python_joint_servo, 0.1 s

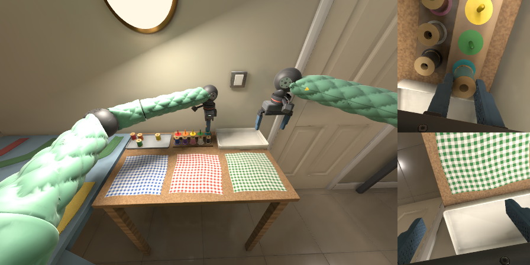R joints 96 67 -85 119 -83 98 -128, 656 -360 194, 0 0 -100, 0 100 0, 110. L joints 85 16 -83 84 84 -94 -23, 833 -91 87, 0 0 -100, 100 -1 0, 29. Torso joints 559. Base. Camera 151 -8 535, 81 -3 -58, -4 -100 0
right.servo_j([1.674, 1.167, -1.486, 2.073, -1.456, 1.705, -2.226])
right.gripper.move(0.110)
left.servo_j([1.482, 0.286, -1.453, 1.474, 1.467, -1.644, -0.406])
left.gripper.move(0.029)
torso.move(0.559)
base.move(0.000, 0.000, 0.000)

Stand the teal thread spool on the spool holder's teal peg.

left.servo_j([1.476, 0.286, -1.455, 1.474, 1.461, -1.639, -0.406])
left.gripper.move(0.023)
